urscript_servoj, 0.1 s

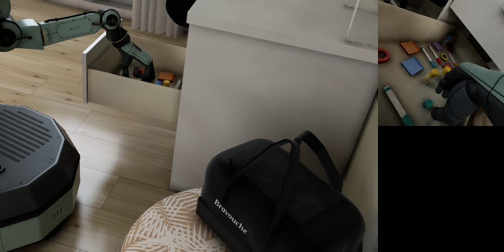R joints 29 -1 97 -17 -67 23, 469 -260 382, -12 1 -99, 63 -77 -8, 33, tips 20 30 149, 31 82 150, 8 82 150, -13 49 80. Torso joints 320. Camera -809 -1072 1271, 75 34 -58, 48 -87 11
servoj([0.5053, -0.0242, 1.6896, -0.2926, -1.1749, 0.3953])
rq_move(182)
set_thumb([0.020, 0.030, 0.149])
set_index([0.031, 0.082, 0.150])
set_middle([0.008, 0.082, 0.150])
set_ring([-0.013, 0.049, 0.080])
set_torso([0.320])

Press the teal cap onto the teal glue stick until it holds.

servoj([0.5069, -0.0212, 1.6600, -0.2948, -1.1490, 0.4020])
